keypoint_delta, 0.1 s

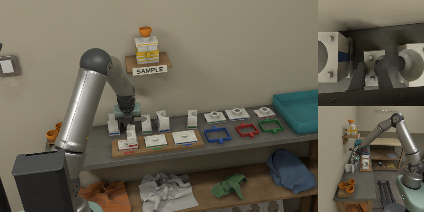R -185 893 1451, -6 91 40, 99 0 13, 19. Base. Camera 936, -3 49 87, 100 6 0

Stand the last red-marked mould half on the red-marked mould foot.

R500490495508500502491500500
